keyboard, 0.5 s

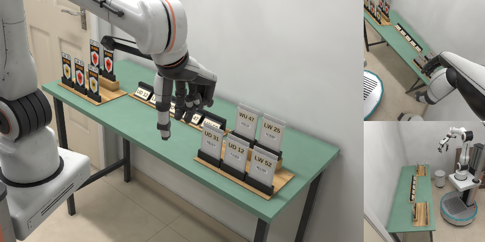R 7 443 757, -1 100 0, 42 1 91, 68, tips 22 21 177, 34 110 178, 9 112 178, -14 57 94, -30 55 85. Base. Camera 770, 3 50 86, 100 -5 0

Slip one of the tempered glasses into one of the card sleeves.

> d10 f2 w120 i1 e3 x37 thumb 0 15 0 index 0 -14 0 middle 0 -16 0
